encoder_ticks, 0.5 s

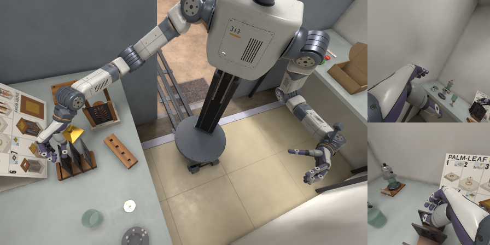R joints 31 39 -8 69 41 -46 46, 709 -465 165, 44 43 -79, 74 -67 5, 17, tips 15 31 125, 22 62 126, 4 62 125, -13 63 121, -28 66 109. L joints -23 14 44 113 116 -62 -13, 384 360 256, 43 -88 -19, -85 -34 -40, 96, tips 15 12 123, 21 -106 124, 4 -106 125, -13 -107 122, -28 -104 102. Torso joints 789. Base. Camera 783 -21 855, -52 -10 -85, -38 92 12
2396,2488,1957,2830,2515,1529,2569,17,15,31,125,22,62,126,4,62,125,-13,63,121,-28,66,109,1782,2212,2550,3330,3363,1337,1896,96,15,12,123,21,-106,124,4,-106,125,-13,-107,122,-28,-104,102,789,0,0,2048

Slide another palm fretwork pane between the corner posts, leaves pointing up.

2400,2468,1948,2792,2509,1562,2555,0,15,40,125,21,51,126,4,53,126,-13,55,121,-28,57,109,1782,2212,2550,3331,3363,1337,1896,96,15,12,123,21,-106,124,4,-106,125,-13,-107,122,-28,-104,102,789,0,0,2048
